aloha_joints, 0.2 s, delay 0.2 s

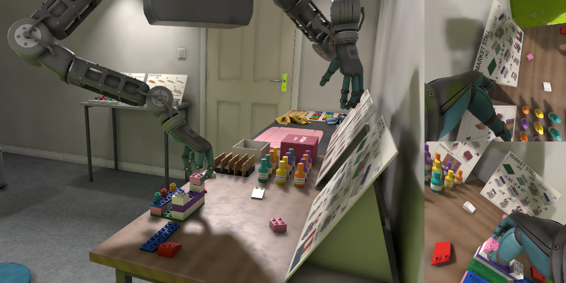R joints 9 50 -75 116 -3 -38 39, 259 -86 89, 2 1 -100, 67 74 2, 25, tips 15 26 124, 24 66 125, 6 66 125, -10 43 56. L joints -18 53 3 139 47 -96 36, 302 305 308, -46 0 -89, -89 0 46, 96, tips 15 12 123, 21 -106 124, 4 -106 125, -13 -107 122. Torso joints 563. Base. Camera 1121 -364 390, -91 34 -22, 34 94 2
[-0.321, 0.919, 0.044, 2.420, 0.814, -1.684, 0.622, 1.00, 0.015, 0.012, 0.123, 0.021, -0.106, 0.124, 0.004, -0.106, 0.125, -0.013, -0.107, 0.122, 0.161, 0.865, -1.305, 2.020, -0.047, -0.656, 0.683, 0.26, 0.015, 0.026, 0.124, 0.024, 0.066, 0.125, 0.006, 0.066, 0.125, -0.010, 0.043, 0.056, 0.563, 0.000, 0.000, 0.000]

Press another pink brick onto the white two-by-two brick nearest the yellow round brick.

[-0.325, 0.920, 0.049, 2.422, 0.815, -1.685, 0.621, 1.00, 0.015, 0.012, 0.123, 0.021, -0.106, 0.124, 0.004, -0.106, 0.125, -0.013, -0.107, 0.122, 0.141, 0.846, -1.302, 1.972, -0.074, -0.624, 0.692, 0.11, 0.018, 0.059, 0.111, 0.022, 0.049, 0.119, 0.005, 0.049, 0.118, -0.010, 0.043, 0.056, 0.563, 0.000, 0.000, 0.000]
